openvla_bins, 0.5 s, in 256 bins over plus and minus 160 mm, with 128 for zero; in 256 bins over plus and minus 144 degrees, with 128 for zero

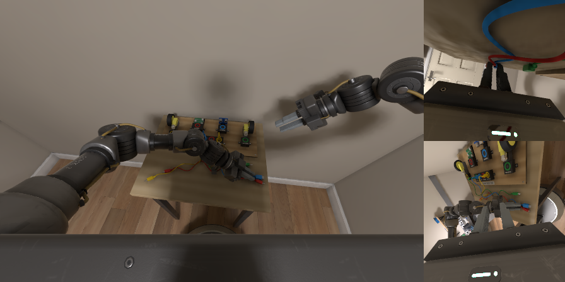R 245 -53 539, -70 35 62, 70 49 52, 25. L 165 146 639, 79 50 35, 24 -79 57, 10. Base. Head 0 54. Camera 1423, 0 -59 -81

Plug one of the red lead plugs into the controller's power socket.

128 128 128 128 128 128 57 127 131 125 128 128 128 0 128 128 128 128 128
